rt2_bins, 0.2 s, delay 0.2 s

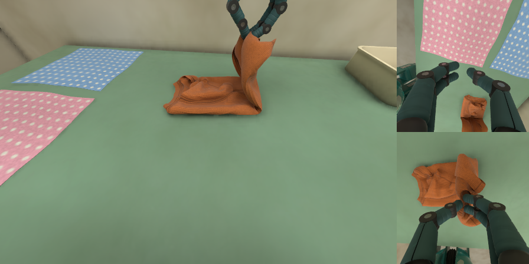R 531 -103 152, 1 0 -100, 3 -100 0, 0, tips 0 -8 143, 12 8 145, -12 8 145. L 404 356 201, 0 0 -100, 100 7 0, 14, tips 0 16 146, 12 -15 147, -12 -15 147. Base. Head 0 49. Camera 186 0 235, 66 0 -75, 0 -100 0

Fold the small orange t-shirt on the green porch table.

0 128 128 128 128 128 128 254 128 128 128 128 128 128 128 128 128 128 128 128 128 128 128 228 128 128 128 128 128 128 128 128 128 128 128 128 128 128
